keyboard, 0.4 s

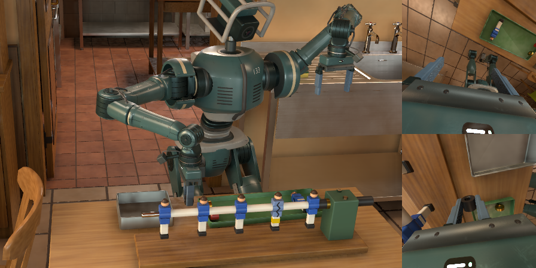R 2 878 1564, 0 100 -1, -23 1 97, 29. L 476 612 1885, 0 100 0, -91 0 -41, 110. Base. Camera 984, 2 39 92, 100 -5 0

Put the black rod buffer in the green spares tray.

R> d85 f27 w49 q1 x29
